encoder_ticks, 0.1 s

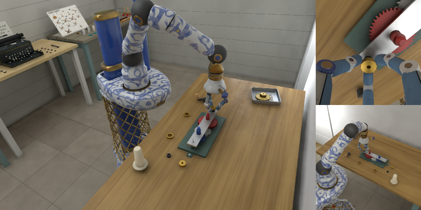R joints 18 38 47 103 -34 54 -173, 502 132 911, 0 0 -100, -81 -59 0, 26, tips 0 -20 146, 18 11 146, -19 10 146. Torso joints 517. Base. Camera 1027 -524 1504, -68 46 -57, 60 79 -8
2250,2479,2578,3217,1667,2666,84,26,0,-20,146,18,11,146,-19,10,146,517,0,0,2048

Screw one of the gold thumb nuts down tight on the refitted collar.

2250,2480,2577,3217,1666,2666,82,8,0,-13,143,8,5,141,-9,4,141,517,0,0,2048
